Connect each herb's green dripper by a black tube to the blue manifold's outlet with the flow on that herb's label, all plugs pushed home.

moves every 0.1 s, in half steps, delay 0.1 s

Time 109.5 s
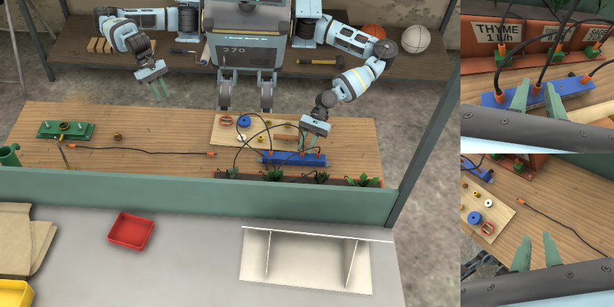C550 R427796568537582456424500435021e364769654 L557832532457550424413500549026e641787619

L497484494
hold
hold
hold
L498504500
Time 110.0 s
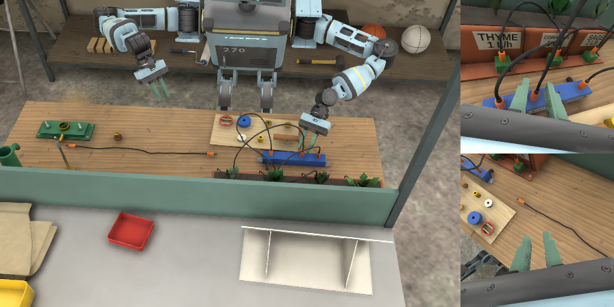C550 R427796568537582456424500435021e364769654 L557829531457550424413500549026e641785618

L498506500500500500474
hold
hold
hold
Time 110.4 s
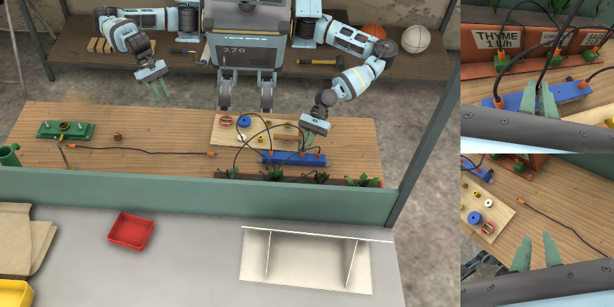C550 R427796568537582456424500435021e364769654 L557830531457550424413500549007e641786618

hold
hold
L502502502
L502506502e500494500
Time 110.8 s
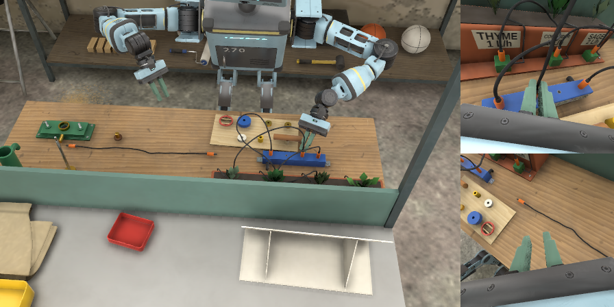C550 R427796568537582456424500435021e364769654 L557830531457550424413500549006e641786618

L502514502504500499500
L500522502506500497500
L500532502508500497500
L502540502510500496500
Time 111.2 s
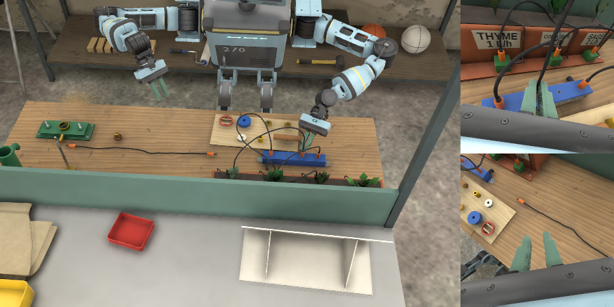C550 R427796569537582456424500435021e364769654 L557830531457549424413500549006e641785618

L502548502511500494500
L502554502513498494500
L502554502
hold
